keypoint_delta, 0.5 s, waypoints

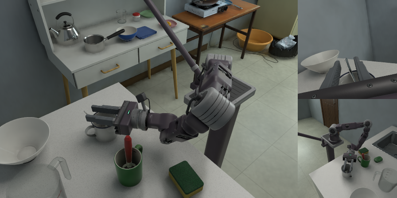R -194 565 586, -97 6 24, 24 -1 97, 36. Camera 669, -1 65 76, 100 1 0

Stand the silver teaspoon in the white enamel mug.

R519471495500502500500503500
